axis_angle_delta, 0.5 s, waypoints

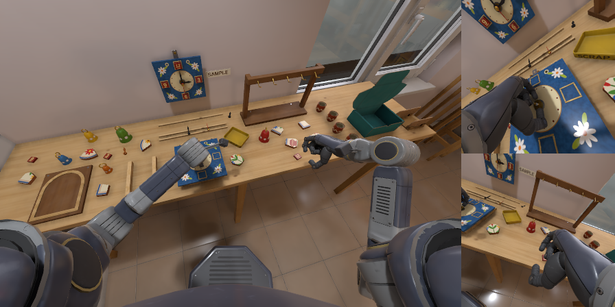R 435 -267 991, -1 34 -94, 98 17 6, 19, tips 17 23 107, 17 71 107, 6 43 74, -9 40 66, -21 39 59. L 492 131 890, 0 -1 -100, -92 -39 0, 12, tips 18 -28 106, 18 -67 107, 7 -43 74, -10 -40 66, -21 -39 59. Base. Head 0 55. Camera 105 -1 1488, 57 0 -82, 0 -100 0

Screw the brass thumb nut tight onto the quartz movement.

right position: 0.0 0.0 0.0; gripper: 1.9; thumb: 0.0 0.0 0.0; index: -0.1 0.1 0.0; middle: 0.0 0.0 -0.1; ring: 0.0 0.0 0.0; little: 0.0 0.0 0.0
left position: -0.2 0.0 -0.1; rotation: 0.03 0.01 1.00 19.6; gripper: 1.2; thumb: 0.0 0.0 0.1; index: 0.0 0.0 0.0; middle: 0.0 0.0 0.0; ring: 0.0 0.0 0.0; little: 0.0 0.0 0.0
base: 0.0 0.1 0.0
